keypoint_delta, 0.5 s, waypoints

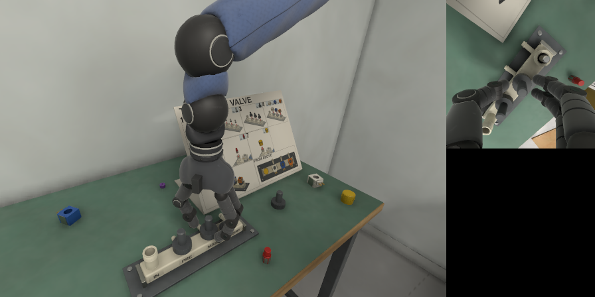R -27 376 370, 0 100 1, 94 0 -35, 44, tips 0 -34 177, 15 33 178, -15 33 178. Base. Camera 439, 1 45 89, 100 -2 0

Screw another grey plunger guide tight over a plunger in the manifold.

R501503500491501484507501516t500500500i500500500m500501500 B500500500
